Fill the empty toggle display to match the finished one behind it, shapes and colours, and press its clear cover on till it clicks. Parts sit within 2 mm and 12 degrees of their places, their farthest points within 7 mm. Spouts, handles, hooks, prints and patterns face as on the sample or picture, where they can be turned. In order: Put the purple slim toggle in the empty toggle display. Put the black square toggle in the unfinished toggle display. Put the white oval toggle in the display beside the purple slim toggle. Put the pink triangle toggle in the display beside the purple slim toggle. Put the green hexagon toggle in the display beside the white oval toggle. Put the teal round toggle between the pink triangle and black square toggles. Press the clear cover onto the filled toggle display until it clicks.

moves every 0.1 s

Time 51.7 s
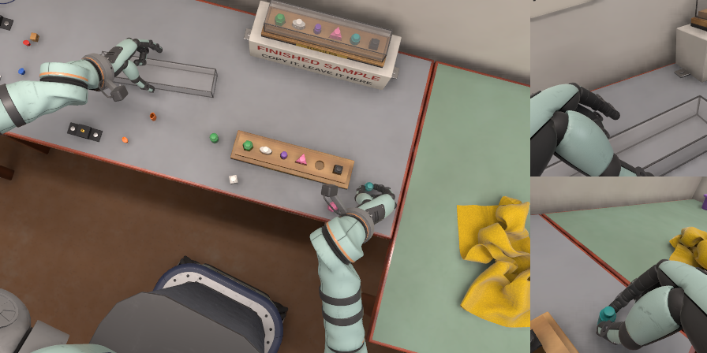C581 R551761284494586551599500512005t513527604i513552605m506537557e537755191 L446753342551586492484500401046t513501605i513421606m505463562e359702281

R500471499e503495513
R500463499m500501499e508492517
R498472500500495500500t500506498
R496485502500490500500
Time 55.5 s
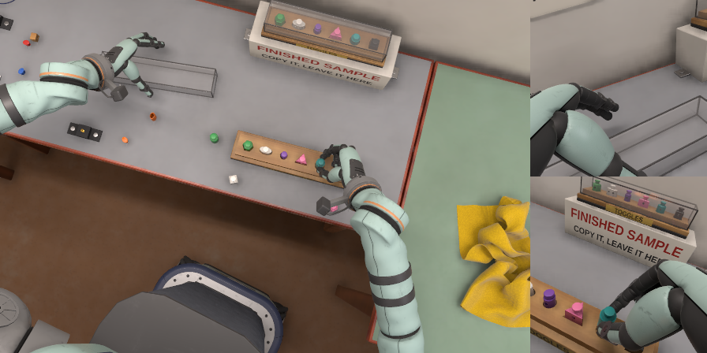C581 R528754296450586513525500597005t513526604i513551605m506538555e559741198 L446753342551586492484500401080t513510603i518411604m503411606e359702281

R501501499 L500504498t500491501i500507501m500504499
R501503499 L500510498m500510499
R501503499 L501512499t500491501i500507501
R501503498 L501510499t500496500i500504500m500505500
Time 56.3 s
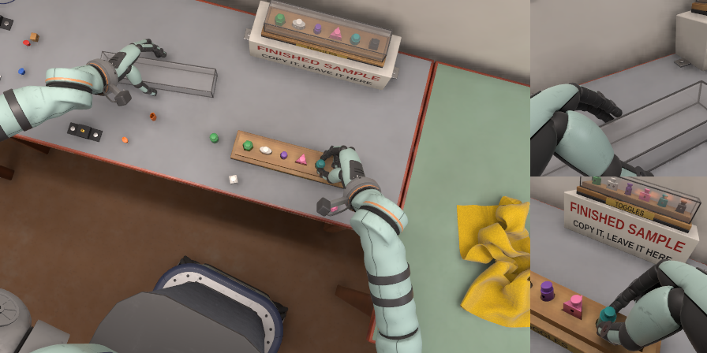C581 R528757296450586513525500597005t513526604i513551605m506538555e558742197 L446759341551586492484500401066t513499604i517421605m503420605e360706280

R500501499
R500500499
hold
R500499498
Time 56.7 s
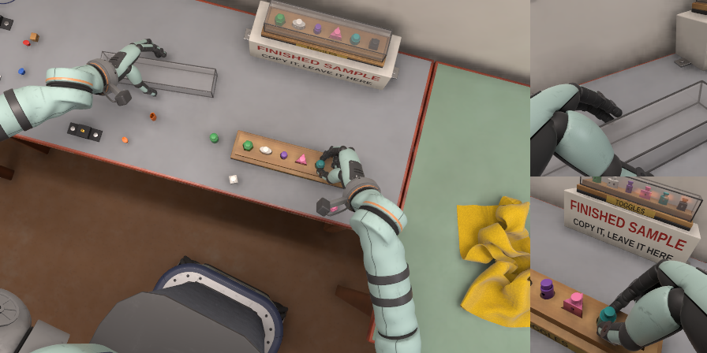C581 R528758296450586513525500597005t513526604i513551605m506538555e558742197 L446759341551586492484500401067t513501604i517421605m503421605e360706280

hold
hold
R500499499t501504499i501496499m500500499 Lt500496500i500503500m500503500
Rt500502500i500499500m500500499 L500499499t500491500i500508500m500509500
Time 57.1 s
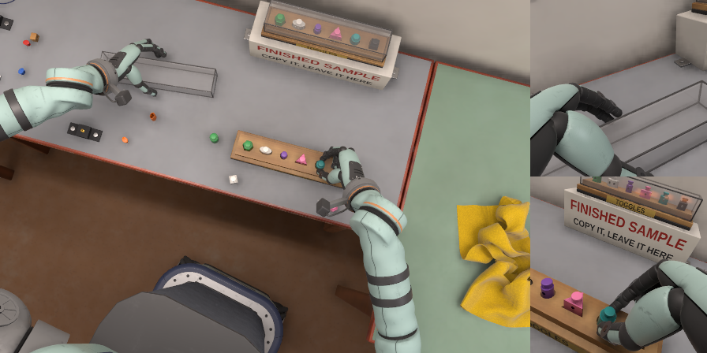C581 R528758295450586513525500597006t513526604i513551605m506538555e558742197 L446759341551586492484500401066t513500604i517421605m503421605e360706280

R500499499t500499500i500501500m500500501 Lt500487500i500512500m500512500
Rt500499500i500501500m500500501 Lt500488500i500512500m500512500
R500498499t500498500i500502500 Lt500489500i500512500m500512500
R500496499t500497500i500503500 Lt500496500i500502500m500501500
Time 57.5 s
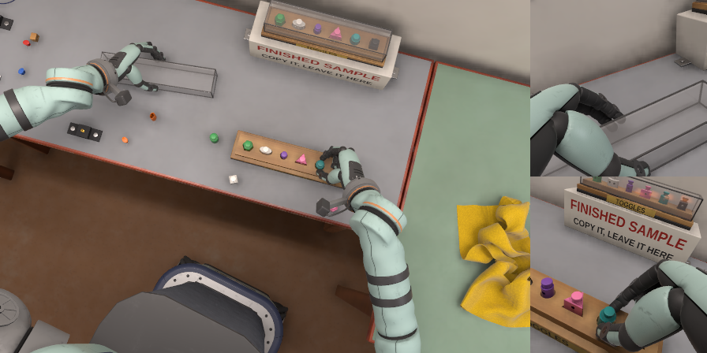C581 R528758295450586513525500597008t513525604i513553605m506538555e558742197 L446760342551586492484500401045t513491605i517433606m503433606e360706280

R501492499t500494500i500506500m500500501 Lt501482498i500509499m500504499
R501485499t500489500i500511500m500499503 L500497498t502469493i500516497m500507498
R500469499t500485500i500516500m500500505 L500492498t503465490i500520495m500510497
R500454499t500483500i500517500m499500505 L501483499t503465489i499523494m501513496
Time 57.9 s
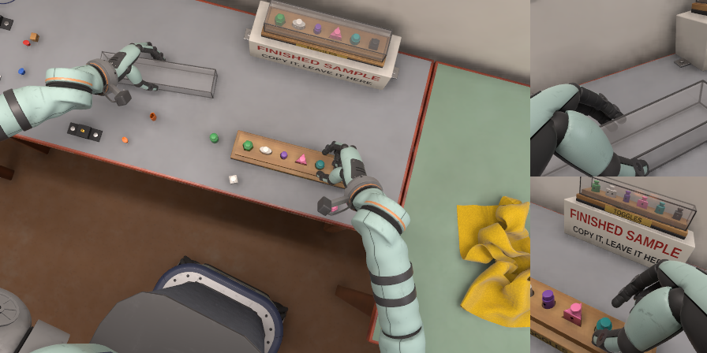C581 R528751296450586513526500597022t513515605i513563605m506537558e560739199 L446759341551585492484500401043t513488605i518433606m503432605e360705280

R500450498t500488500m499500504 L501471499m501514496
R502455497 L502464497
R508470492 L508472493
R515486486 L517485488499501500500
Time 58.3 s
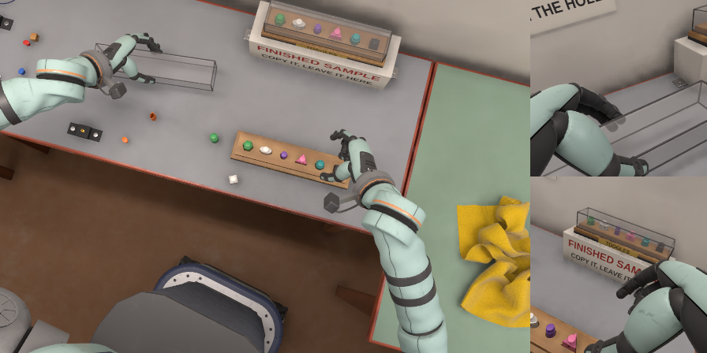C581 R529733294450586513526500597040t513504605i513575605m505537562e566731203 L448747340551586492485500401043t513488605i517433605m504432605e359699282

R525495478m500500501 L529493481499502500500
R534498471e513499469 L538497475499502501500
R538499467e512499465 L542498472499502501500
R538499467500500499500e512497465 L543498471499502500500
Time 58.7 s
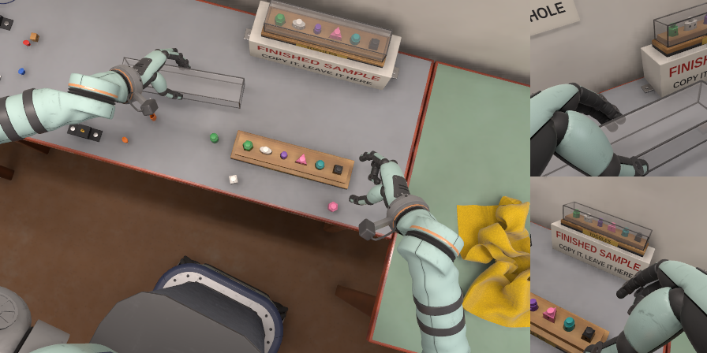C581 R543732283450586513526500597040t513503605i513575605m505537562e573730190 L463746331550586489482498402043t513488605i517433605m504432605e367705286

R534499470e510495469 L543498471499502500500
R528499475e508495475 L543498471499502500500
R518499483e504496485 L543498471499502500500
R509499491 L543498472498502500500
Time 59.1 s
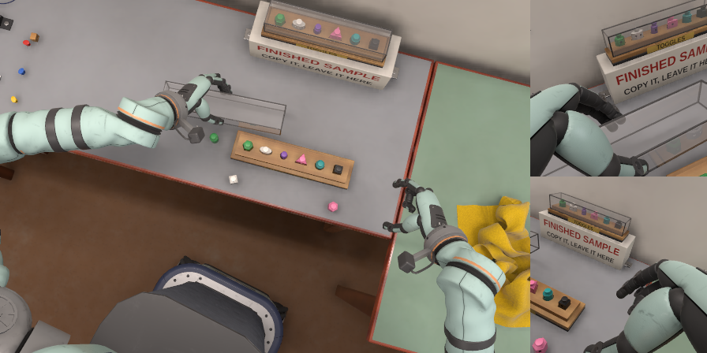C581 R556732273451586513526500597040t513503605i513575605m505537563e576728179 L483746319550586487479497402043t513488605i517433605m504432605e382713291

R504498496 L542498472498502500500
L542498471499502500500
L542498472499502500500e545507503
L540499473499502500500e544504501
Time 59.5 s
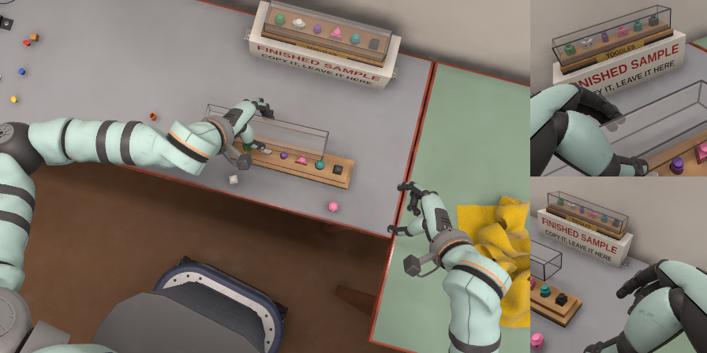C581 R557732272451586513526500597040t513503605i513575605m505537563e577727178 L500746309549586483477494403043t513488605i517433605m504432605e401717293

L533500477499502500500
L525502482
L514508489
L504512496
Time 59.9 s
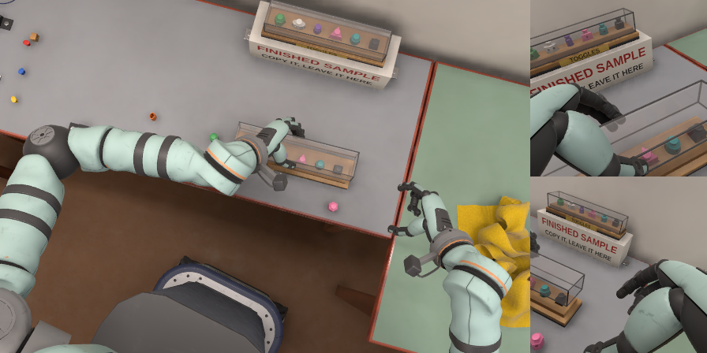C581 R557732272451586513526500597040t513503605i513575605m505537563e577727178 L515748300548586481475493403043t513488605i517433605m504432605e413720292

L499510499
R498499500 L498505500
L498501499
L499499499
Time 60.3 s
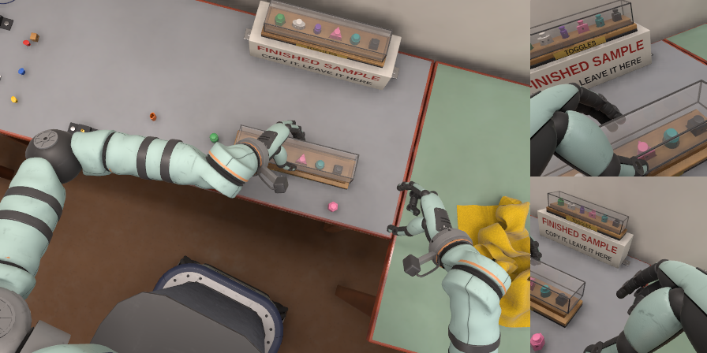C581 R557732273451586513526500597040t513503605i513575605m505537563e577728178 L515751300548586481475493404043t513488605i517433605m504432605e413722291

hold
hold
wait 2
R498498500 L497498500
L497498501
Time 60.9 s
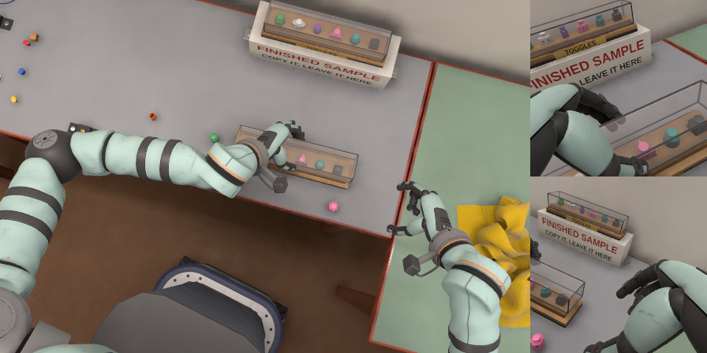C581 R557732273451586513526500597040t513503605i513575605m505537563e577728178 L514751300548586481475493404043t513488605i517433605m504432605e413722291

hold
R498498499
hold
hold
L499501500500501501500
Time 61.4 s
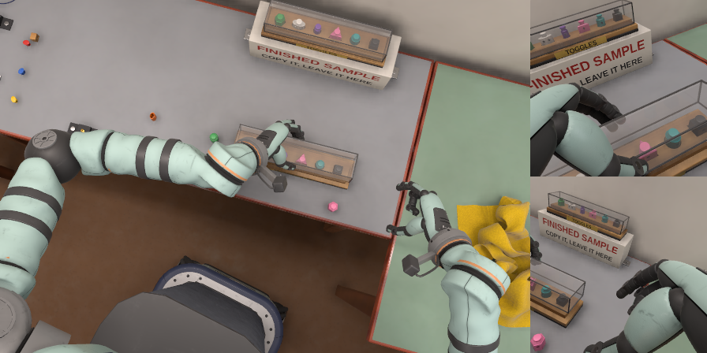C581 R557732273451586513526500597040t513503605i513575605m505537563e577728178 L514752300548586481474493404043t513488605i517433605m504432605e413722291

L499503500
L499502500
L498501500
L497500499
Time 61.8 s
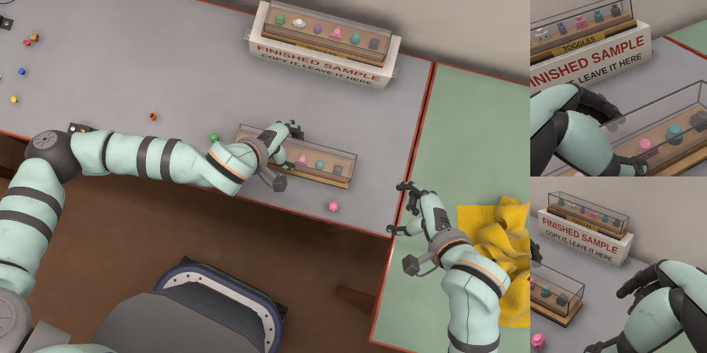C581 R557732273451586513526500597040t513503605i513575605m505537563e577728178 L514753301547586481474493404043t513488605i517433605m504432605e413722291

L496499499
L496499499499500499500
L497499499499500498500
L497499498
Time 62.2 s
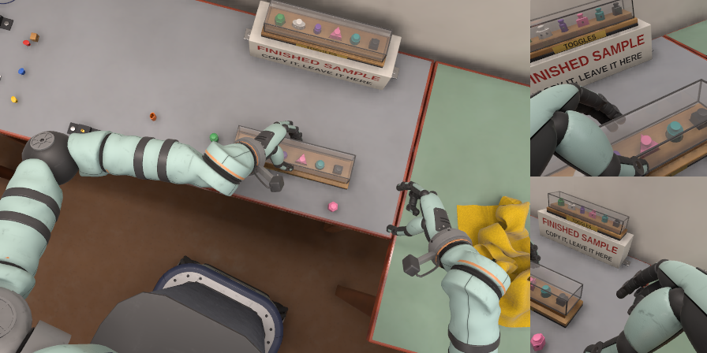C581 R557732273451586513526500597040t513503605i513575605m505537563e577728178 L513754300549585480474492404043t513488605i517433605m504432605e411723291

L497498497
L497499496502500499500
L498500496504500499500
L498501497505500499500
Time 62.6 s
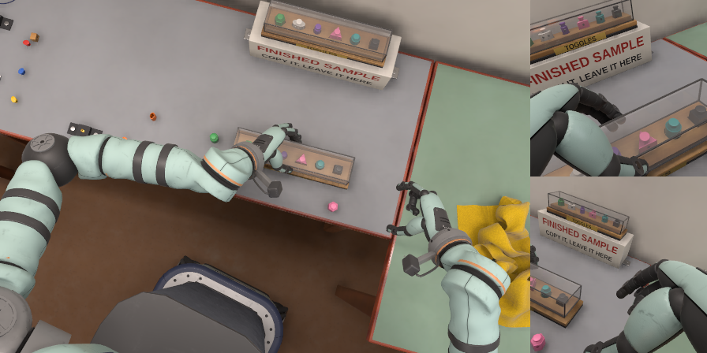C581 R557732273451586513526500597040t513503605i513575605m505537563e577728178 L513754299549585484474497404043t513488604i517433605m504432605e411724290

L498501497505500498500
L499501498
L499501499501500500500
hold
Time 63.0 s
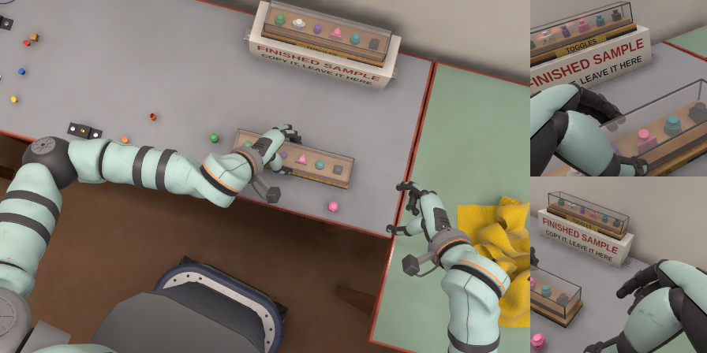C581 R557732273451586513526500597040t513503605i513575605m505537563e577728178 L513755299550585487474501404043t513488604i517433605m504432605e410726289

hold
hold
L499501499
L499503499
L498505499
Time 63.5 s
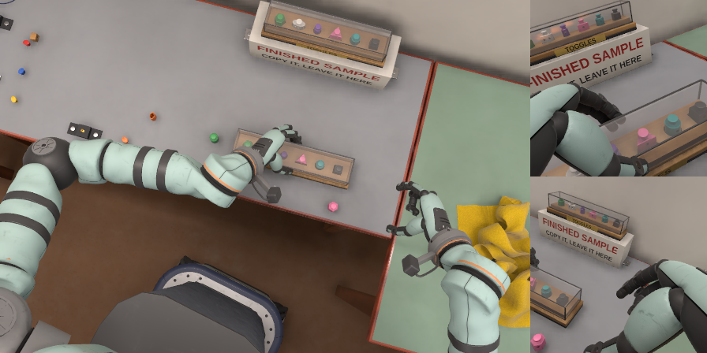C581 R557732272451586513526500597040t513503605i513575605m505537563e577728178 L513756299550585487474501404043t514488604i517433605m504432605e410726289

L499508499t501466490i500523495m499514497
L499511499
L499512499t502466489m500513497
L499511499
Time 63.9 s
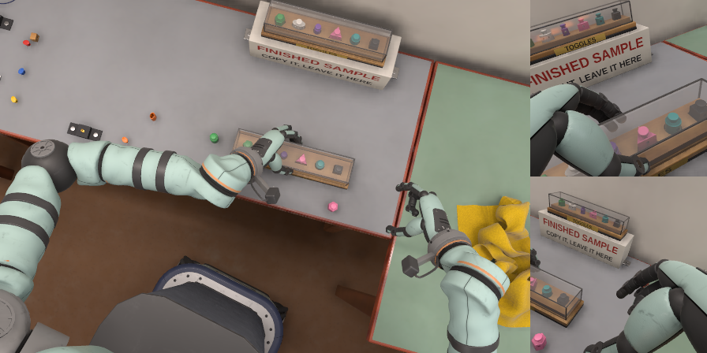C581 R557732272451586513526500597040t513503605i513575605m505537563e577728178 L513756299551585487473502404042t515488604i518432605m504432605e410726288

L499511499
hold
hold
L500503499t499482497i499512498m499507499e502498501
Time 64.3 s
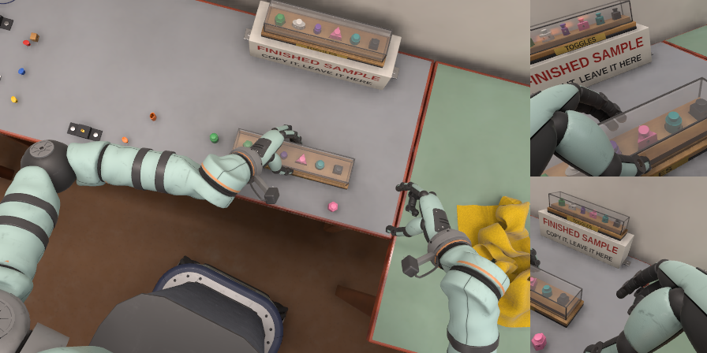C581 R557732272451586513526500597040t513503605i513575605m505537563e577728178 L513757299551585487473502404043t516487604i519432605m505432605e410726288

L500497499t499500500i500500501m500501500
L500496499t500501500i500499500m500499500
L499494499t501501500i500498500m500498500
L499490498t501501500i500498500m500498500
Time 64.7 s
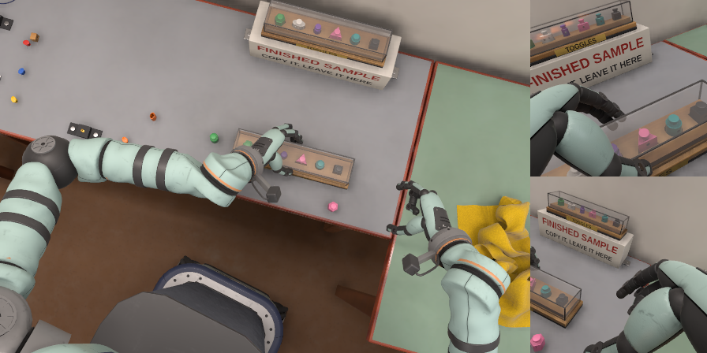C581 R557732273451586513526500597040t513503605i513575605m505537563e577728178 L513755299550585487473501404048t515491604i519430605m504430605e410725289

L499484498t501501500i500497500m500497500
L499471499t499509500i500492500m500492500
L499457500t498513500i499487500m500487500e505479512
L499453500t498515500i499486499m499486500
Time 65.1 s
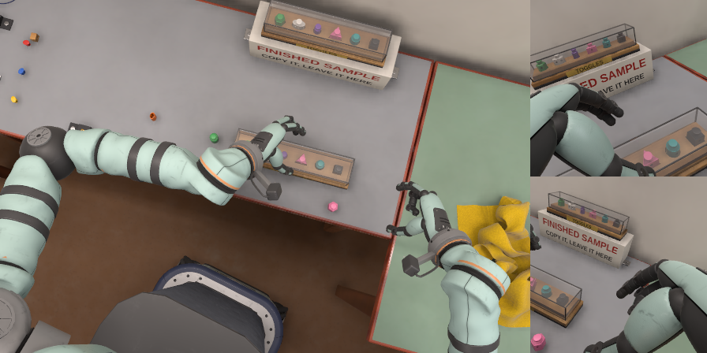C581 R557732272451586513526500597040t513503605i513575605m505537563e577728178 L513741299550585487474501404067t514499605i519419606m504420605e412720292

L497457500t498509500i499493500m499492500
L491471501m499498500
L483485502
L470494505
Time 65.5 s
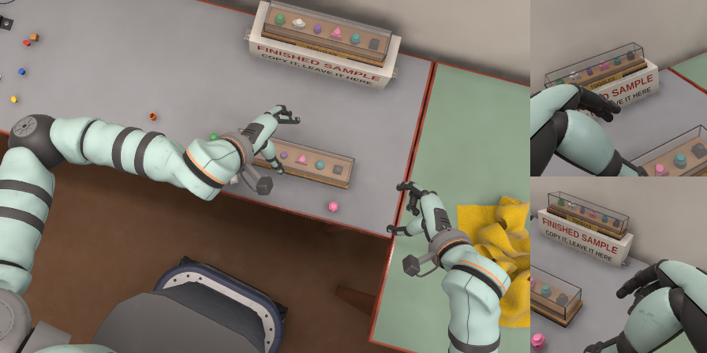C581 R557732272451586513526500597040t513503605i513575605m505537563e577728178 L508731300550585487474501404078t513506605i518415606m503415605e410713296

L459498507
L453499508
L453499508
L458499507
